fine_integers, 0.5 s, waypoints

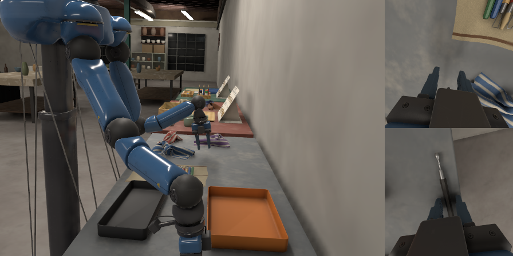R 504 -659 814, 12 0 -99, 0 -100 0, 31. L 504 259 882, 17 0 -99, -99 0 -17, 42. Base. Camera 517 -1359 1342, -4 97 -22, 100 5 4
50393,-65916,81417,-31335,61,-1915,3080,50433,25889,88179,-21319,21307,-1819,4181,0,0,0

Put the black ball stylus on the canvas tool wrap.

50326,-65889,81378,-31333,66,-1911,2486,50422,25903,88182,-21319,21306,-1821,4181,-5,13,1
